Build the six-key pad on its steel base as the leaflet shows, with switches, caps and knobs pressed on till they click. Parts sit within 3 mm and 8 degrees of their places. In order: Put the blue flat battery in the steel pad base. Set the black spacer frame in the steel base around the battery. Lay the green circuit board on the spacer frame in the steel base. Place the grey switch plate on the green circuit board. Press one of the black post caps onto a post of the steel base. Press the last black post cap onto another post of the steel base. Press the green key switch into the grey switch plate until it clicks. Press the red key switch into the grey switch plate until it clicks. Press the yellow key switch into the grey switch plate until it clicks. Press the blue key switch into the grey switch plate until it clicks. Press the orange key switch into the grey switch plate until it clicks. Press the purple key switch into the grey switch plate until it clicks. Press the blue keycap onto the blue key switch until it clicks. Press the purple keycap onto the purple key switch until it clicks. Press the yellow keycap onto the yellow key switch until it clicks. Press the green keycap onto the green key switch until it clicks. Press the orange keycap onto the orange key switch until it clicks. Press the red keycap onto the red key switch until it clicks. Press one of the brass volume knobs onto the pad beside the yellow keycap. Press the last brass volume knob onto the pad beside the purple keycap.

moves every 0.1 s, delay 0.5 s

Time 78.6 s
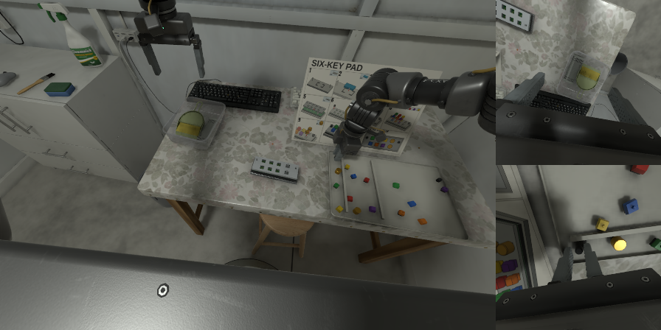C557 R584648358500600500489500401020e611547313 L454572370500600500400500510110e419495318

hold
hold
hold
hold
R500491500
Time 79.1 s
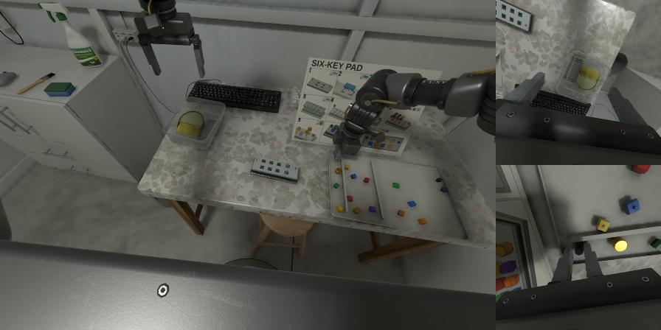C557 R584648358500600500489500401017e611547313 L454572370500600500400500510110e419495318

R499482500e501484499
R494471498500499500500
R487466495500497500500
R474470489500497500500
R461477485500497500500
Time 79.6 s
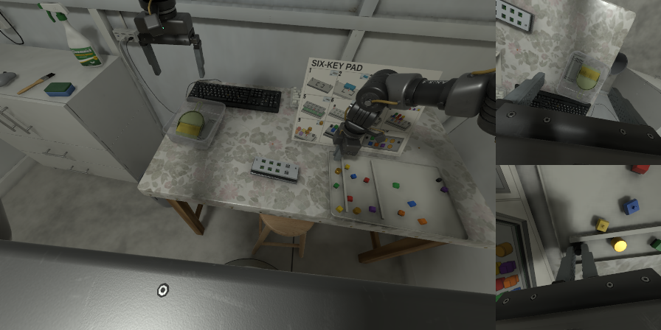C557 R584648358500600500489500401012e611547313 L454572370500600500400500510110e419495318

R453488481499497500500
R452495481499497500500
R451500480500497500500e476498511
R451502480500497500500
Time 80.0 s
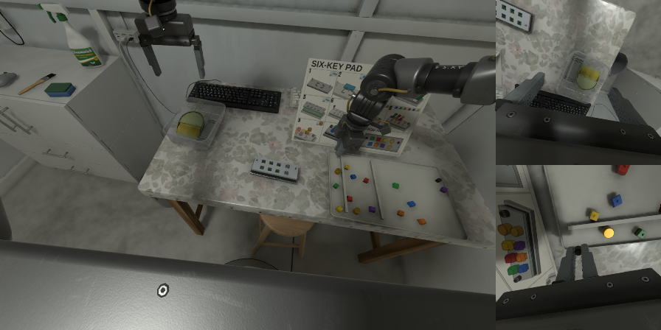C556 R580636357500600500492500400012e612540312 L454572370500600500400500510110e418495319

R455504482500497500500
R461508485
R474512489500498501500
R486513494
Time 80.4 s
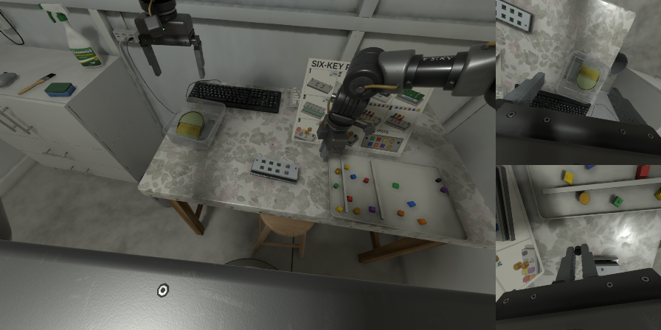C557 R561632349500600500496500400012e606536315 L454572370500600500400500510110e419495319

R496509498
hold
hold
hold
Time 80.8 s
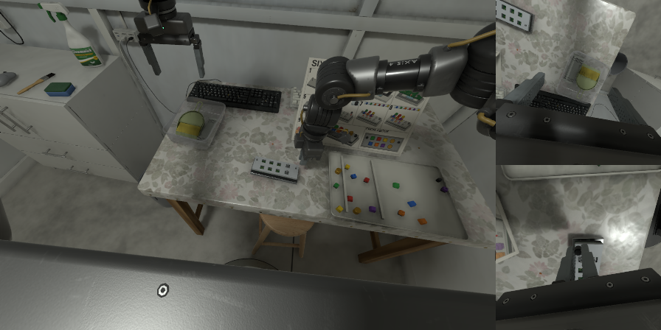C556 R544634342500600500499500400012e595537319 L454572370500600500400500509110e419495318

R499502500
R500505500499500499500
R500508500
R500509500
R500513500
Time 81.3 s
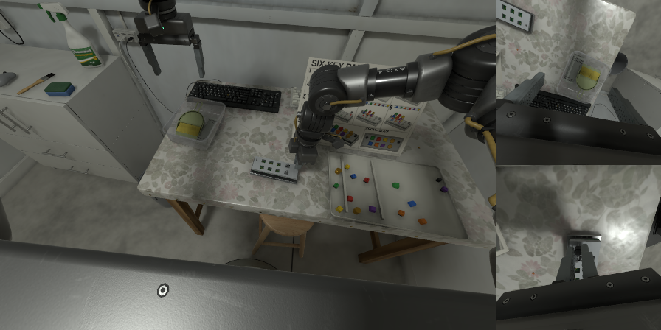C557 R542637341500600500500500400012e592540320 L454572370500600500400500510110e419495318

R500515500
R500514499
R501513499
R501507499
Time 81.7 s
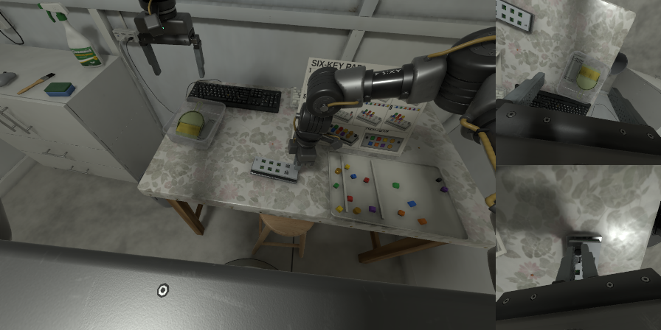C557 R542639341501600499500499400012e591542321 L454572370500600500400500510110e419495318

R501502499e499497500
R501501499
hold
hold
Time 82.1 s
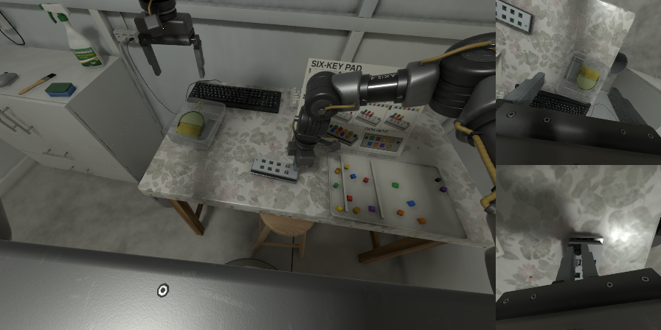C556 R542641342501600501500501400012e591544322 L454571371500600501400500510110e419495320

hold
R500501500500500500510
R500501500500500500508
hold
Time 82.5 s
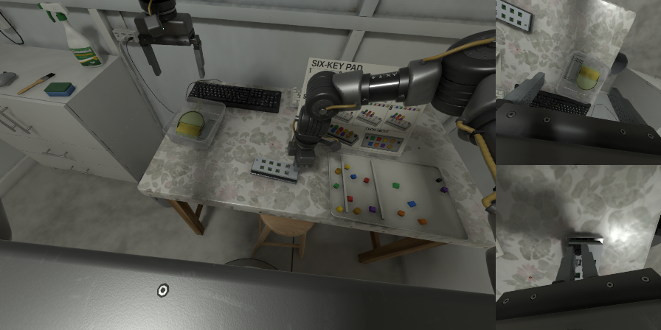C557 R542641341500600499500499400012e591542321 L454572370500600500400500510110e419495318

hold
hold
R500499499
hold
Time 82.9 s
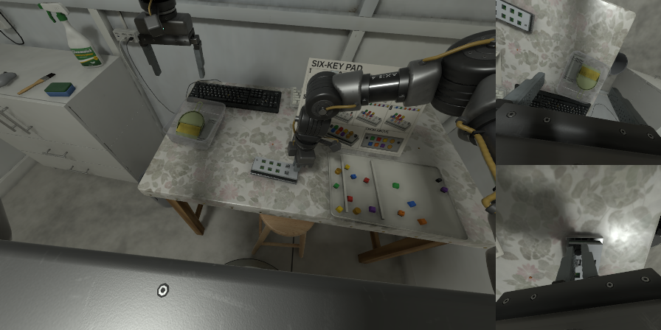C557 R542641341500600500500500400012e591542321 L454572370500600500400500510110e419495318

hold
hold
R500485500
R502472500
R509473500
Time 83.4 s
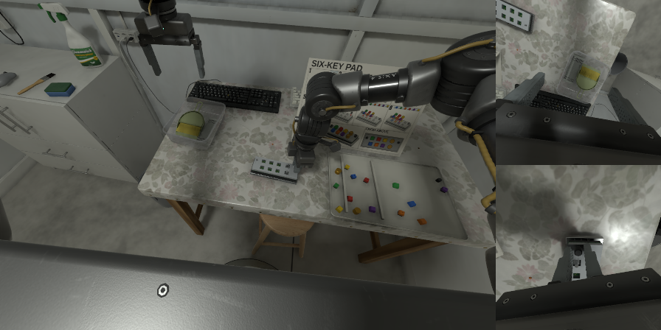C557 R542641341500600500500500400020e591543321 L454572370500600500400500510110e419495318

R518486498
R531495497500501500500
R543498498
R551499497500501501500e541496480
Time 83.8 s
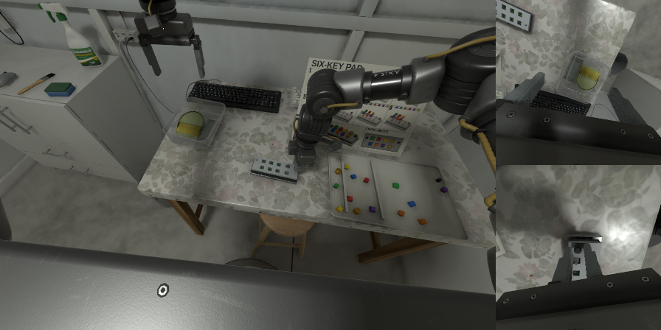C557 R542637341500600500500500400020e591541321 L454572370500600500400500510110e418495318

R554499496500501500500
R554499495500501500500
R555499497500502500500
R556500497
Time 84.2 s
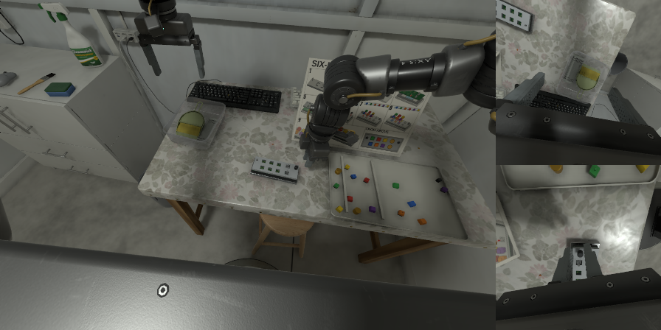C557 R551631340500600500499500400020e598536318 L454572370500600500400500510110e419495318

R555501496e531498474
R555500496500501500500
R555500496500502500500
R556500496
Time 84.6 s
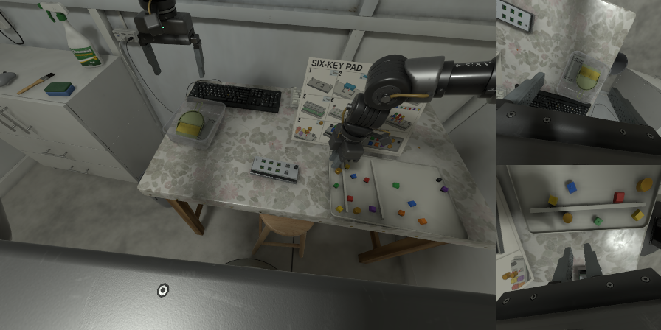C556 R573631339500600500498500400020e616535309 L454571370500600500400500510110e419495318

R556500496500501499500
R554500496500501499500e518499477
R555500496500502499500e516499478
R554499497e513502482
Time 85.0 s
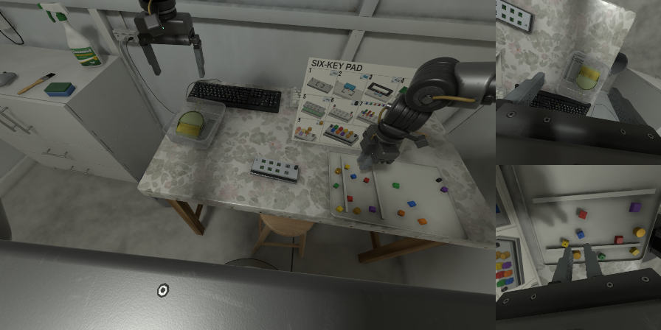C557 R596631338499600500496500400020e630534297 L454572370500600500400500510110e419495318

R555500497500502500500e512503483
R555500497e510507486
R556500496e508509489
R554501496500501499500
